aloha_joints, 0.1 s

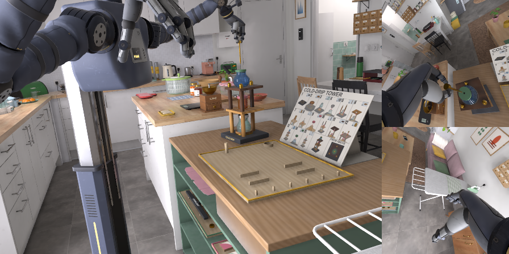R joints -18 69 60 117 81 -98 8, 374 -500 499, 0 0 -100, 100 0 0, 96, tips 15 -12 123, 21 106 124, 4 106 125, -13 107 122, -28 104 102. L joints 77 99 -53 93 66 -88 44, 396 672 525, 0 0 -100, -59 -81 0, 5, tips 15 -34 124, 15 -62 125, 7 -45 63, -10 -43 56, -22 -42 51. Torso joints 876. Base. Camera 564 -992 496, -27 93 -24, 96 25 -9
[1.338, 1.719, -0.931, 1.620, 1.147, -1.529, 0.775, 0.05, 0.015, -0.034, 0.124, 0.015, -0.062, 0.125, 0.007, -0.045, 0.063, -0.010, -0.043, 0.056, -0.022, -0.042, 0.051, -0.318, 1.208, 1.049, 2.034, 1.412, -1.709, 0.144, 1.00, 0.015, -0.012, 0.123, 0.021, 0.106, 0.124, 0.004, 0.106, 0.125, -0.013, 0.107, 0.122, -0.028, 0.104, 0.102, 0.876, 0.000, 0.000, 0.000]

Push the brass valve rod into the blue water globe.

[1.325, 1.734, -0.954, 1.632, 1.155, -1.496, 0.791, 0.00, 0.016, -0.043, 0.121, 0.016, -0.053, 0.122, 0.007, -0.045, 0.063, -0.010, -0.043, 0.056, -0.021, -0.042, 0.051, -0.317, 1.208, 1.049, 2.035, 1.412, -1.710, 0.145, 1.00, 0.015, -0.012, 0.123, 0.021, 0.106, 0.124, 0.004, 0.106, 0.125, -0.013, 0.107, 0.122, -0.028, 0.104, 0.102, 0.876, 0.000, 0.000, 0.000]
